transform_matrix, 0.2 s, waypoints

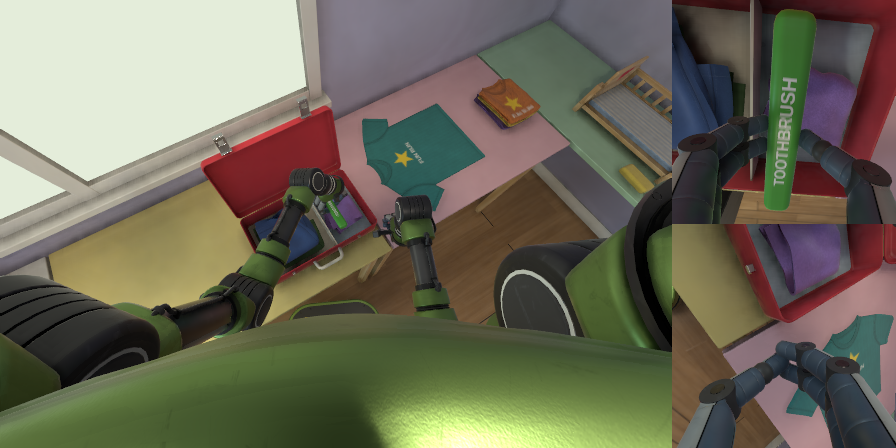R 399 -212 137, 49 8 -87, 86 11 50, 0, tips 0 -4 143, 12 1 145, -12 1 145. L 499 -30 116, 0 1 -100, 42 -91 -1, 24, tips 0 21 145, 12 -21 146, -12 -21 146. Base. Head -6 69. Camera 88 -6 1001, 36 -3 -93, -10 -100 0
right matrix: -0.135 0.859 0.493 0.399 0.991 0.110 0.080 -0.212 0.014 0.499 -0.866 0.137; gripper: 0.000; thumb: 0.000 -0.004 0.143; index: 0.012 0.001 0.145; middle: -0.012 0.001 0.145
left matrix: 0.909 0.416 -0.004 0.499 0.416 -0.909 0.007 -0.030 0.000 -0.008 -1.000 0.116; gripper: 0.024; thumb: 0.000 0.021 0.145; index: 0.012 -0.021 0.146; middle: -0.012 -0.021 0.146
base: 0.000 0.000 0.000
head: -0.098 1.201

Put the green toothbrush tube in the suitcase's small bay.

right matrix: -0.196 0.843 0.501 0.394 0.981 0.163 0.109 -0.211 0.010 0.513 -0.858 0.135; thumb: 0.000 0.002 0.141; index: 0.012 -0.004 0.143; middle: -0.012 -0.004 0.143
left matrix: 0.909 0.417 -0.001 0.507 0.417 -0.909 0.002 -0.047 0.000 -0.003 -1.000 0.105; gripper: 0.009; thumb: 0.000 0.003 0.138; index: 0.012 -0.005 0.140; middle: -0.012 -0.005 0.140
head: -0.096 1.200
